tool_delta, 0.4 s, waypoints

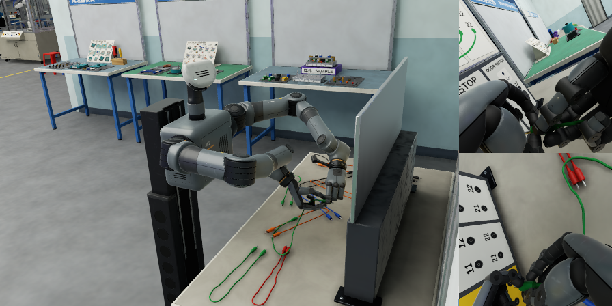R 291 774 1349, 98 11 -16, -16 91 -38, 4, tips 17 35 124, 25 60 125, 6 51 126, -13 40 66. L 313 782 1332, -17 93 -32, 14 34 93, 0, tips 17 -34 107, 25 -56 108, 6 -45 63, -14 -43 56. Base. Camera 921, -2 39 92, 100 6 0

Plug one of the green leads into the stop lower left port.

R500500500500500500496t503531488i498483494m500489492r500500495 L500500500500500500499t503491496i499508496m500500500r500500500
